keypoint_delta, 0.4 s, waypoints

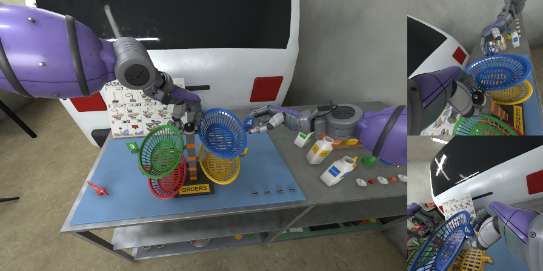R 152 320 381, -86 50 -9, -10 -1 99, 24, tips 15 27 125, 24 66 125, 6 66 125, -10 40 66. L -44 295 356, 0 100 0, -71 0 -70, 38, tips 15 -20 124, 24 -73 125, 6 -73 125, -10 -40 66. Base. Head -6 44. Camera 1387, 0 69 72, 100 0 0

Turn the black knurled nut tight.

R500500500500500505501500496t500500500m500499500r500500500 L501500500539500478460500522t500500500i500499500m500500500r500500500 B500500500 E499500
